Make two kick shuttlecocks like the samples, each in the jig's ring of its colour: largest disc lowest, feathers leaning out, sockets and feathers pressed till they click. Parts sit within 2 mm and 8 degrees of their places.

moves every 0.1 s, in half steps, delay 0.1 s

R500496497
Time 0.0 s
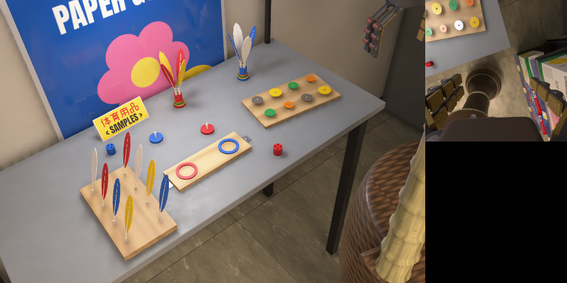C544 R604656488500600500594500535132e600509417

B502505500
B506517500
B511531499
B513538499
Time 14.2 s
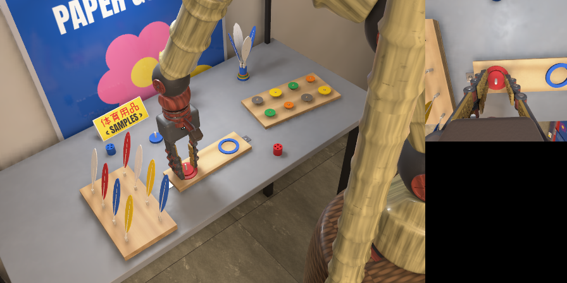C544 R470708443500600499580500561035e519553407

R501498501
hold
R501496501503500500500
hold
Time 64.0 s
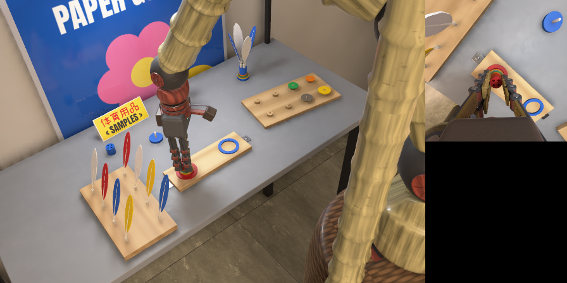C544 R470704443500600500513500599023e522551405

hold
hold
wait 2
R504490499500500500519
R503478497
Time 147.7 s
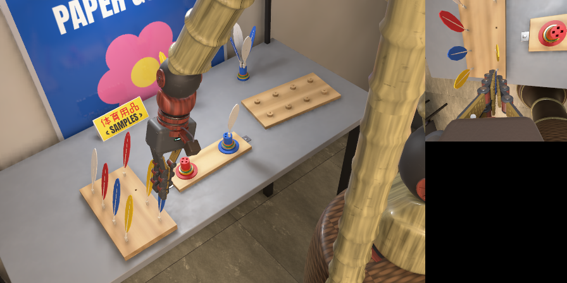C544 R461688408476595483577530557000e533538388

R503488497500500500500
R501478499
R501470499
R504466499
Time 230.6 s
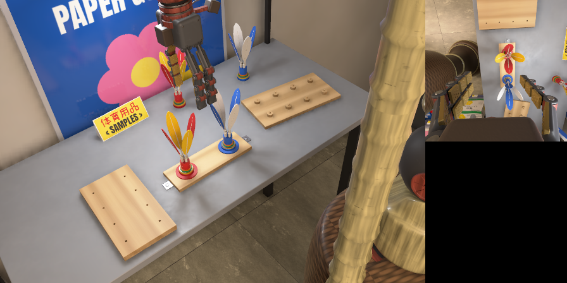C544 R480646441505600493440509580100e548526387

hold
hold
hold
hold
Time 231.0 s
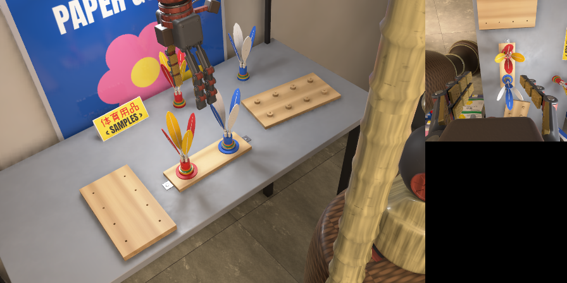C544 R480646441506600493440509580100e548526387

hold
hold
hold
hold
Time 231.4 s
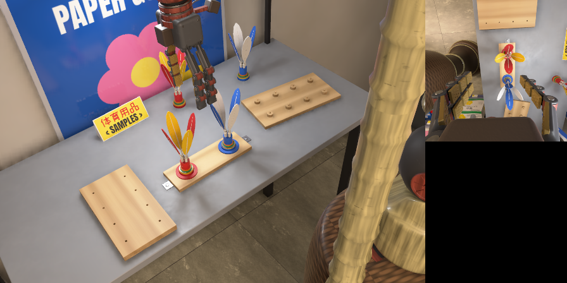C544 R480646441506600493440509580100e548526387

done
